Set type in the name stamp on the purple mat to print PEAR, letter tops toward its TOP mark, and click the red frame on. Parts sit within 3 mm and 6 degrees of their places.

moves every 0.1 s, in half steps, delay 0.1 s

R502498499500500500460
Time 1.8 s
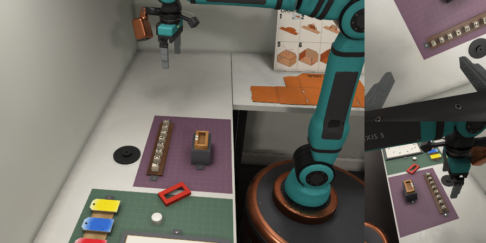C536 R491618503501600499469500405110

R501500497501496502460
R500504494502488506460
R496510489503478510460
R493516483504468513468
R491520480502460518500
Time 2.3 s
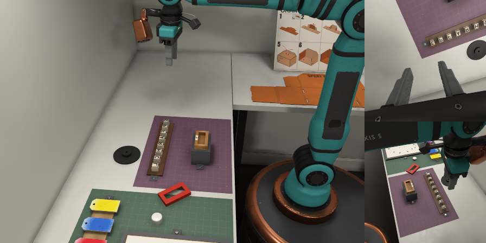C536 R491619501497600500476500403033

R490522480502456520500
R491520479501456522500
R491520476501456522500
R491520476499456520500
R491520475498456520500
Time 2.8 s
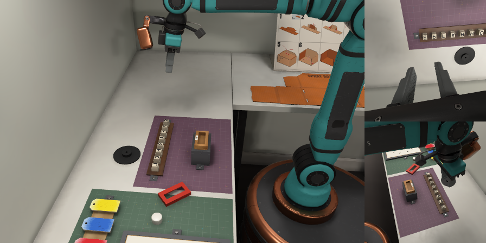C536 R488624497483599499507500400032

R491520474497456518500
R493522473495456517500
R493524472495454513500
R495524472495452511500
R494524472496452507500
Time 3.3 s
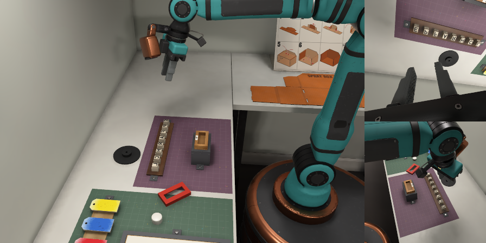C536 R486629491474596489539500408032

R497524472498452503500
R496524472499452502500
R498524472498452499500
R497524472499452499500
R498524473500452500500
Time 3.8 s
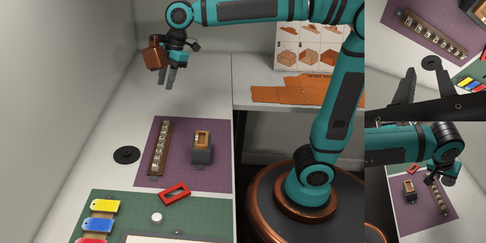C536 R485634486477595479568500427032

R497524472500452500500
R497524473500452500500
R497526474500452500500
R499526474500452500500
R500530472500452500500
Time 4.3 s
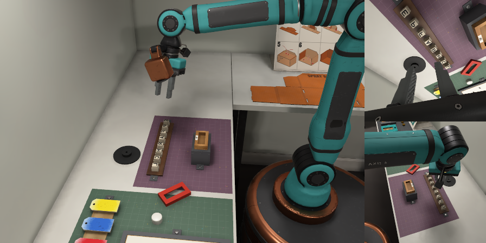C536 R484640480486595473589500454032

R499538471499452498500
R496558466500458498500
R495580460500464500500
R496586462500476500500
R500578468500486500500
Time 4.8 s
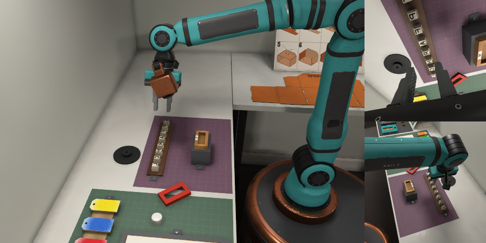C536 R483652473495595470599500484032

R500552480
R502526490
hold
hold
hold
